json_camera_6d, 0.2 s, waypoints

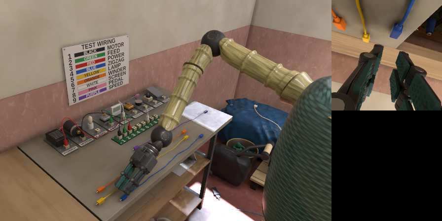R -149 272 937, -58 74 -36, 78 36 -52, 23. Base. Camera 773, 7 -87 -50
{"arm": {"position": [-0.149, 0.272, 0.937], "rotation": [0.251, 0.574, 0.779, 0.778, 0.360, -0.516], "gripper": 0.023}, "base": [0.000, 0.000, 0.000]}

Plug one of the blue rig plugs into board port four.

{"arm": {"position": [-0.152, 0.296, 0.951], "rotation": [0.247, 0.571, 0.783, 0.782, 0.360, -0.509], "gripper": 0.024}, "base": [0.000, 0.000, 0.000]}
